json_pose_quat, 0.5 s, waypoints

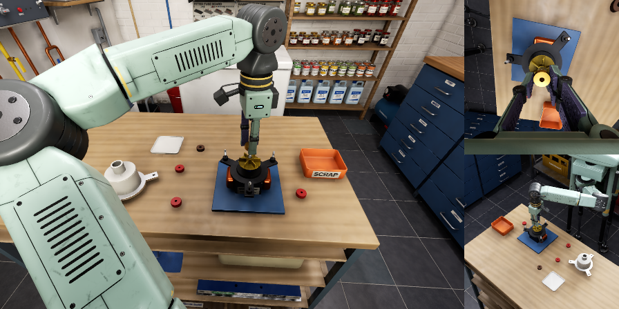R 632 -148 159, 0 0 -100, 100 -9 0, 26. Base. Camera 239 -18 474, 75 -16 -65, -21 -98 0
{"arm": {"position": [0.632, -0.148, 0.159], "rotation": [0.003, -0.737, -0.676, 0.000], "gripper": 0.026}, "base": [0.000, 0.000, 0.000]}

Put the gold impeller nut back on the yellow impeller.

{"arm": {"position": [0.632, -0.148, 0.154], "rotation": [0.001, -0.736, -0.677, 0.001], "gripper": 0.017}}
